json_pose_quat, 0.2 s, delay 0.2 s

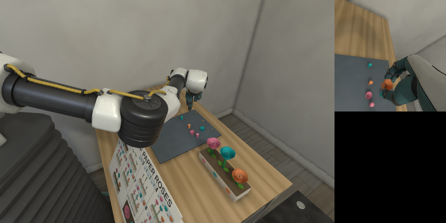R 421 -599 216, -1 0 -100, 100 5 -1, 20, tips 15 29 125, 24 64 126, 6 65 125, -10 40 65, -21 39 59. Base. Camera -210 -601 697, 76 14 -63, 14 -99 -5
{"arm": {"position": [0.421, -0.599, 0.216], "rotation": [0.002, -0.688, -0.726, 0.002], "gripper": 0.020, "thumb": [0.015, 0.029, 0.125], "index": [0.024, 0.064, 0.126], "middle": [0.006, 0.065, 0.125], "ring": [-0.010, 0.040, 0.065], "little": [-0.021, 0.039, 0.059]}, "base": [0.000, 0.000, 0.000]}

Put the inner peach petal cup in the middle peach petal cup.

{"arm": {"position": [0.417, -0.600, 0.218], "rotation": [0.001, -0.688, -0.726, 0.001], "gripper": 0.017, "thumb": [0.015, 0.031, 0.125], "index": [0.024, 0.063, 0.125], "middle": [0.006, 0.064, 0.125]}, "base": [-0.010, -0.006, -0.147]}
